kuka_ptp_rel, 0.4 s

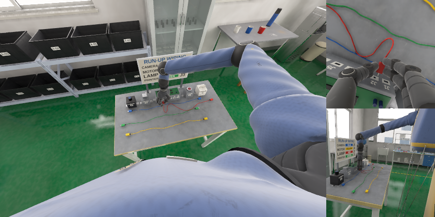R joints 79 25 -108 97 -69 -12 44, 700 -65 64, -1 0 -100, -45 89 0, 9, tips 0 -16 176, 15 14 177, -15 16 179. Torso joints 882. Camera 127 -11 883, 53 -4 -85, -9 -100 0

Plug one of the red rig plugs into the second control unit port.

PTP_REL {A1 0.01, A2 -0.04, A3 0.02, A4 -0.15, A5 -0.01, A6 0.06, A7 -0.11}
GRIP(0.0)
